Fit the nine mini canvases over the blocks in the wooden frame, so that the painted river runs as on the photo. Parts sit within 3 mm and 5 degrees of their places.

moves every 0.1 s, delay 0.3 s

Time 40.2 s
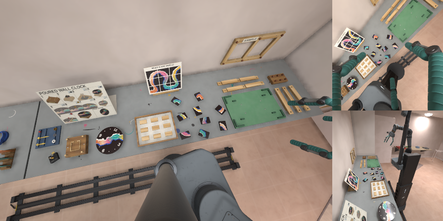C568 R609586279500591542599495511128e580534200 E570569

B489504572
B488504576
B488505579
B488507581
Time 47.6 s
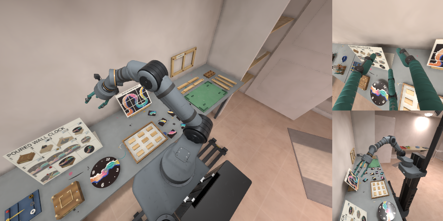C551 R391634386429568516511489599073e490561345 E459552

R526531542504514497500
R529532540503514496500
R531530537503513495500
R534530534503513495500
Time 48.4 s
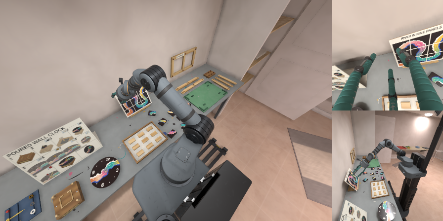C551 R417662421451572549549476584073e488571356 E459552

R545528521503512492500
R546527519502512491500
R548527517502512491500
R548526514502511491500
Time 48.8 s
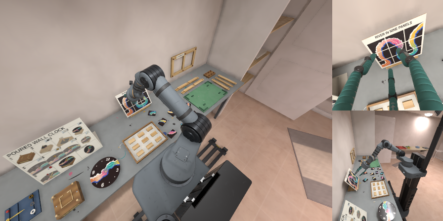C551 R433673430466574558558469575073e487574361 E459552

R551526511501511490500
R551523509501511490500
R552523506500511489500
R552522503500510489500
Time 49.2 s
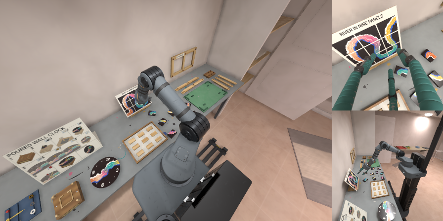C551 R454685436486576563565459564073e486579367 E459552

R553521500500510488500
R554520498500510488500
R553518495499510488500
R554517492498510488500
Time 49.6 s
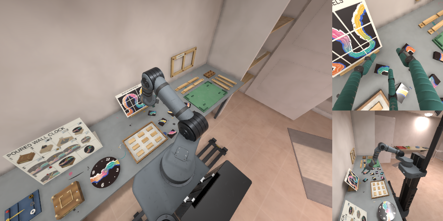C551 R477694438508577564567448554073e487584372 E459552

R554515489498509488500
R554514487498509487500
R554512485497509487500
R552511483497509487500
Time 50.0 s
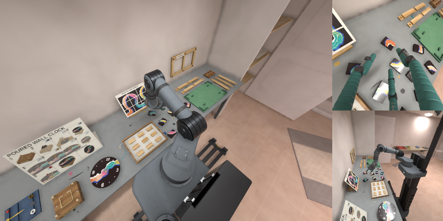C551 R503703434532574559563437545073e488590377 E459552

R547509482497508488500
R540506483497507489500
R530504486497505491500
R520503490498504494500
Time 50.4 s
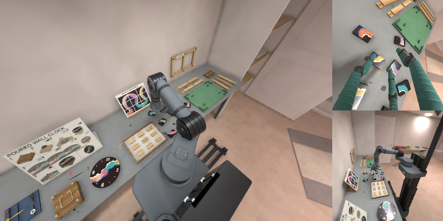C551 R522707427550570551557429542073e491597381 E459552

R510501495499502497500
hold
R500500500
R500500500
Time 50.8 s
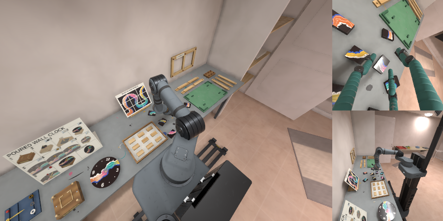C551 R532708423559567546553425541073e492600383 E459552

R501502500
R505511498
R510522497
R513527496
R513527496
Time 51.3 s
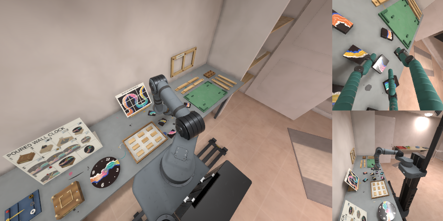C551 R532709423559567546553425541073e492602384 E459552

R509523498
R505518501
R503512503
R502508503
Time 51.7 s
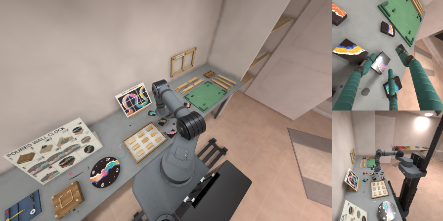C551 R538720421559566546552425541073e495613385 E459552

R501504501
hold
hold
R500500500500500500484
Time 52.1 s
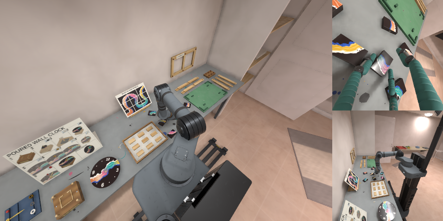C551 R539725422559566546552425541073e497617385 E459552

R501500501
hold
hold
hold
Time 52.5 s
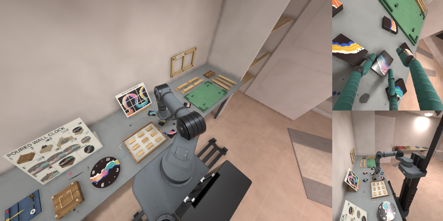C551 R539725422559566546553425541066e497617385 E459552

R500499500
R499492499
R497485498500498500500
R491482496500492500507
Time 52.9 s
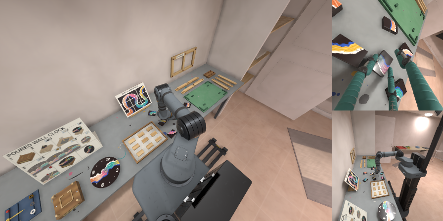C551 R539725422559567546553425541060e497617385 E459552

R486483493500486500500
R481485491500481500500
R478488490500479500500
R477491489500478500500
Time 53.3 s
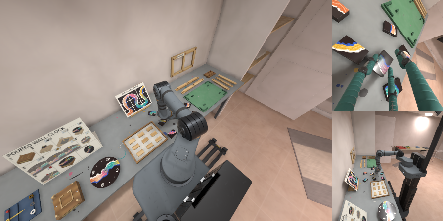C551 R536718421553567552548425547060e496610383 E459552

R477493489500478500500
R477494489500478500500
R477495488500477500500
R477496488500477500500
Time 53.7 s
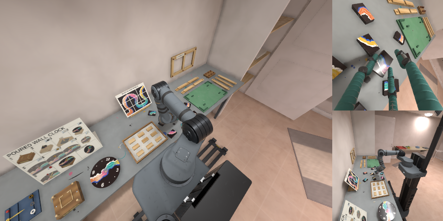C551 R524713415531567568528425560060e494607376 E459552

R477497488500478500500
R477497488499478500500
R477497488499478500500
R477497487500477501500
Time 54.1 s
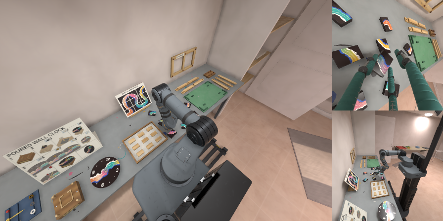C551 R516711411510566574509425566060e496607371 E459552

R478498487500477501500
R479498487500477501500
R479498487500478500500
R478498486500477500500
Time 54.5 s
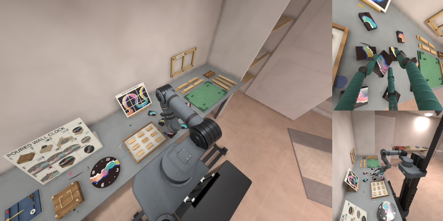C551 R506710405485567573487425565060e503607371 E459552

R478498486500477500500
R479499486499477501500
R480499486499477501500
R480499485500477500500
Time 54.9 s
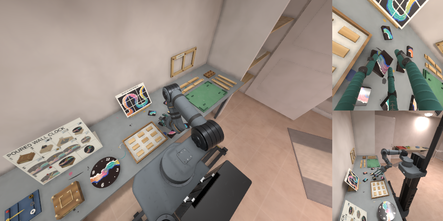C551 R496709399462566564466425557060e513607375 E459552

R480499485500477500500
R480500485500478500500
R480500484499477500500
R480500484499477500500
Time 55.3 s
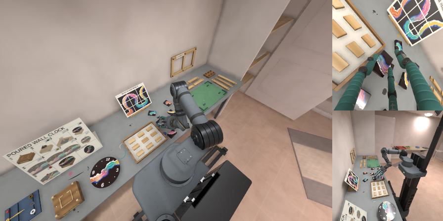C551 R487709392443566548449425542060e522606379 E459552

R481501484499477500500
R481502483500478500500
R482501483500478500500
R482501483500477500500
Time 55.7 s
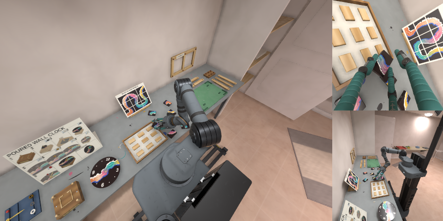C551 R477709384429566523437425521060e526603382 E459552

R482501483500477500500
R482502482500478500500
R482503481500478500500
R482503481499478500500
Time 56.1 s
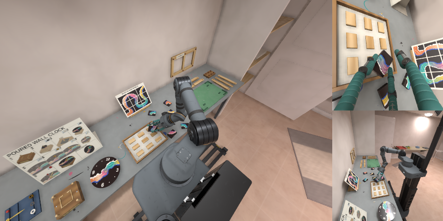C551 R471710378425566502434425501060e524602384 E459552

R482504481500477500500
R483505481500477500500
R483506482500478500500
R485507483500481500500
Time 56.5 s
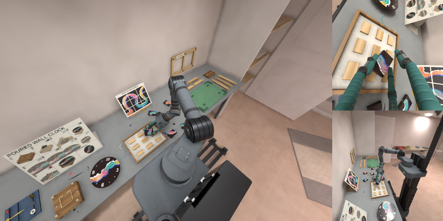C551 R463711370429566477437425479060e515603387 E459552

R488509486500484500500e479510498
R492510490500489500500
R495509493500493500500
R497505497
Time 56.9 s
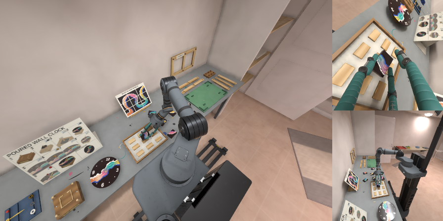C551 R456714363439566457445425462060e504606387 E459552

R499502499500499500500
hold
hold
R502504499500499501500
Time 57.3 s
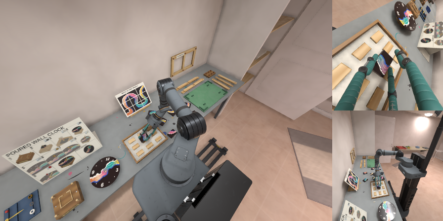C551 R455716361442566453448425459060e501609387 E459552

R504509497
R503511498
R502510500
R500509500
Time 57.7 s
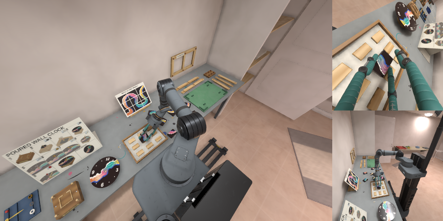C551 R456718360442566453449425458060e502611388 E459552

R500508500
R500506500
R500504500
hold
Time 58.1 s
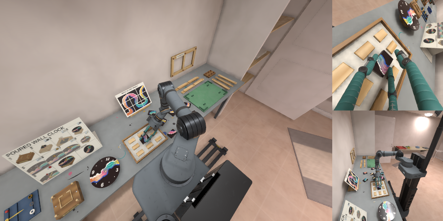C551 R456722360442566453449425458060e502615388 E459552

R500502500
R500502500500500500500
hold
hold
R500501500500500499510
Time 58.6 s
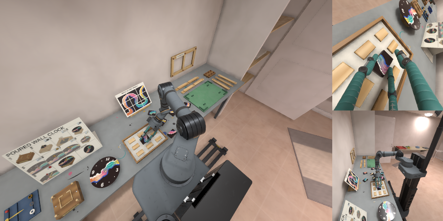C551 R456723360441566453449425458060e502616388 E459552

hold
hold
hold
hold
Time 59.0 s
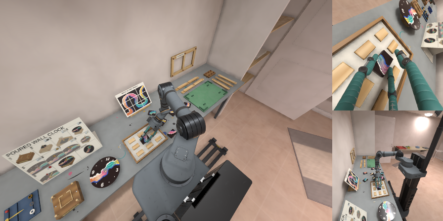C551 R456723360442566453449425458064e502616388 E459552

R503496503500500500492
R507491507
R508483512500502500500
R508476518500505501500
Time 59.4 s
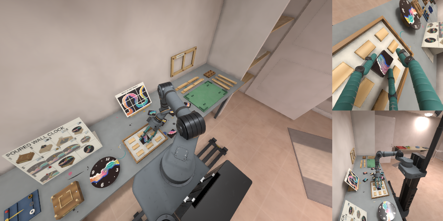C551 R457722361442566453449425458069e502615388 E459552

R507477531500510501500
R507481542499515500500
R507487548499517500500
R507492550500517501500
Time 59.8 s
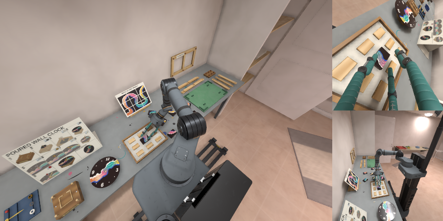C551 R460713372437566460445425464062e509607390 E459552

R507495550500517501500e523502500
R507496550500518500500e519503500
R508498549500518500500
R508500549500518501500
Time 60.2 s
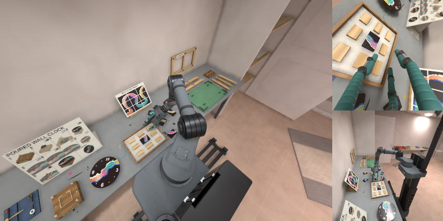C551 R464710390429565474439424478062e519606391 E459552

R507502550500518501500
R507503549500518500500
R507504544501516500500
R506506538501514500500
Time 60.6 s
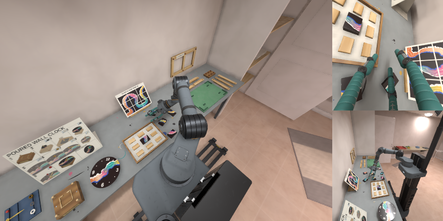C551 R467710411424564493436424495062e525608392 E459552

R504508529501510500500
R502509519501507500500
R501505509
hold
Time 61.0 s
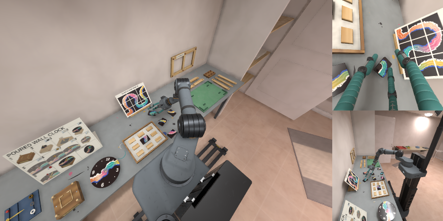C551 R470712428424564508436423508062e527613393 E459552

hold
hold
R496513506500500500511
R493524512499499500500
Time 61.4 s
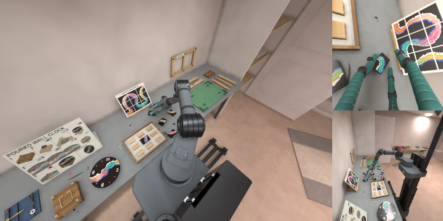C551 R470713430424564511437423509062e527614393 E459552

R492526509
R493519504
R496512501
R498508500
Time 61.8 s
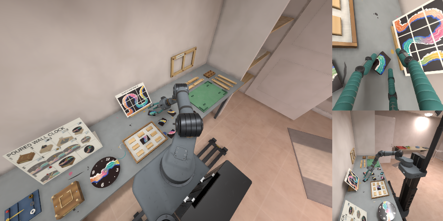C551 R468721433424564509436423509073e525625392 E459552

hold
R499502501
hold
hold
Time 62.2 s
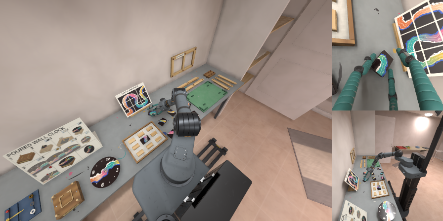C551 R466725433424564510436423509073e523630392 E459552

R500500500500500499484
R499500500
R498500500500500500500
R499500500
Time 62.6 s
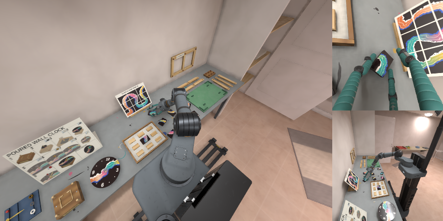C551 R466725433424565510436424509072e523629392 E459552

hold
R501499500
R500492499500501500500
R500484498500502500507
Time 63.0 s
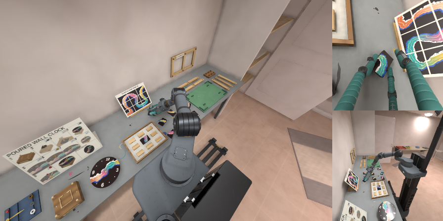C551 R466725433424565510436424509060e523629392 E459552

R501480493500507500500
R503481487500512501500e503465498
R505485482500516500500e501469492
R507488479500518500500e497474491
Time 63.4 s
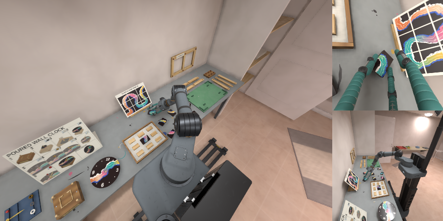C551 R466719432425565514437424512060e523620393 E459552

R507491478500518500500
R506493480499519500500
R506495481499520500500
R507495481500520500500
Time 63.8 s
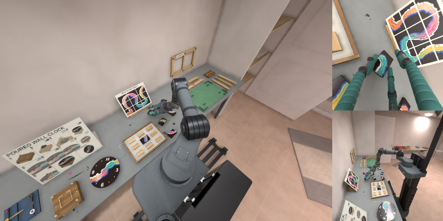C551 R468713424431564533442423527060e521607390 E459552

R507496481500520500500
R507497480500520500500
R506498480500519500500
R506498481501520500500
